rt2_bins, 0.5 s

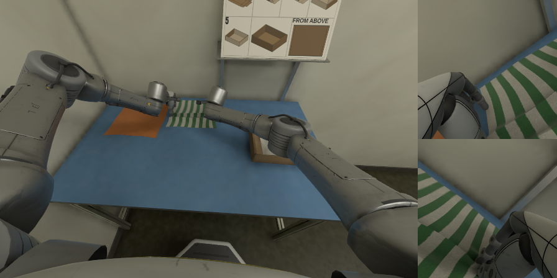R 827 38 821, 7 0 -100, 100 1 7, 0, tips 16 35 133, 23 47 133, 6 48 134, -11 51 131. L 823 272 834, 8 0 -100, -100 -5 -8, 35, tips 13 -15 134, 16 -86 135, 7 -47 80, -11 -43 71. Base. Head 5 50. Camera 135 9 1413, 64 5 -77, 9 -100 0

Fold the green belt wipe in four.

0 128 128 128 128 128 128 255 128 128 128 128 128 128 128 128 128 128 128 128 125 128 137 128 126 142 167 128 128 128 128 128 128 128 128 128 128 128 128 128 128 128 128 128
